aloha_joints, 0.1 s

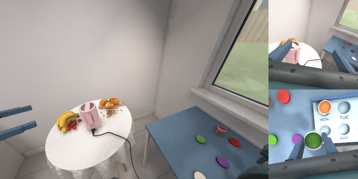R joints 17 126 -78 116 -99 22 81, 163 -608 911, 9 -24 -97, -94 -33 0, 47. L joints 39 107 -57 118 14 37 -110, 417 322 1135, 62 -76 -19, -78 -63 -1, 110. Torso joints 437. Base. Camera 118 -16 1388, 84 -16 -51, -18 -98 0
[0.688, 1.871, -0.996, 2.058, 0.245, 0.640, -1.925, 1.00, 0.298, 2.195, -1.366, 2.030, -1.726, 0.392, 1.416, 0.43, 0.437, 0.000, 0.000, 0.000]

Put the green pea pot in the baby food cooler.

[0.688, 1.871, -0.996, 2.058, 0.245, 0.640, -1.926, 1.00, 0.318, 2.218, -1.493, 1.947, -1.541, 0.309, 1.233, 0.34, 0.437, 0.000, 0.000, 0.000]
